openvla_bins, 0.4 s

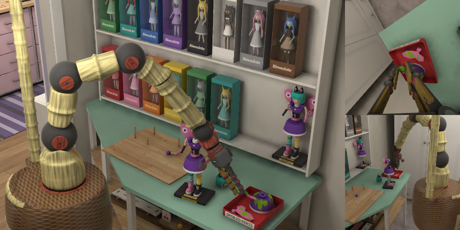R 261 290 2038, 52 83 19, -37 2 93, 20. Base. Camera 2064, -1 -90 -44

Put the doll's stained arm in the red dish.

137 143 125 114 117 116 20 128 128 128
